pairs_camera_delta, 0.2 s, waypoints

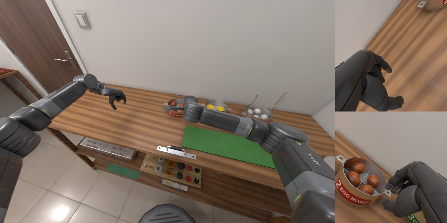R 109 -20 662, 6 39 92, 13 -92 38, 18, tips 15 31 124, 21 63 125, 4 63 125, -12 64 122, -27 66 110. L -294 -41 690, -1 73 68, -57 55 -60, 35, tips 15 -12 124, 15 -81 125, 6 -43 74, -10 -40 66, -21 -39 60. Base. Head -6 39. Camera 539, 1 -73 -68

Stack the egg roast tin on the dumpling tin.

R: position x=-49 y=-13 z=+13 rotation rx=+0.4 ry=+1.5 rz=+1.3 grip=+1 thumb thumb_x=+0 thumb_y=-1 thumb_z=+0 index index_x=+0 index_y=+0 index_z=+0 middle middle_x=+0 middle_y=-1 middle_z=+0 ring ring_x=+0 ring_y=+0 ring_z=+0 | L: position x=-1 y=+0 z=+0 grip=+1 thumb thumb_x=+0 thumb_y=+0 thumb_z=+0 index index_x=+0 index_y=+0 index_z=+0 middle middle_x=+0 middle_y=+0 middle_z=-1 ring ring_x=+0 ring_y=+0 ring_z=+0 little little_x=+0 little_y=+0 little_z=+0 | base forward=+0 left=+0 turn_left=+0.0 | head pan=-0.1 tilt=+0.0
